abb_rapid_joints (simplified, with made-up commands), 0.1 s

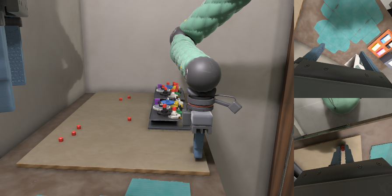R joints 13 61 -61 139 37 -86 95, 351 -245 836, 1 0 -100, 42 91 0, 13. L joints 79 28 -85 102 80 -92 74, 739 -13 1094, 0 0 -100, 0 100 0, 110. Torso joints 836. Base. Camera 693 297 1153, -33 -91 -26, -94 34 0
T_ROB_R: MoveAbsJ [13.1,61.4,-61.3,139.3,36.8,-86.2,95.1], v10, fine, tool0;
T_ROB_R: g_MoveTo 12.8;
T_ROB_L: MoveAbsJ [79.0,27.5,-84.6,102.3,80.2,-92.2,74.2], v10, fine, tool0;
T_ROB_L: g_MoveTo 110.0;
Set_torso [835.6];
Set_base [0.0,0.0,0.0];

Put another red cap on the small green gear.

T_ROB_R: MoveAbsJ [12.8,66.0,-59.5,142.3,39.3,-84.9,95.0], v200, fine, tool0;
T_ROB_R: g_MoveTo 0.0;
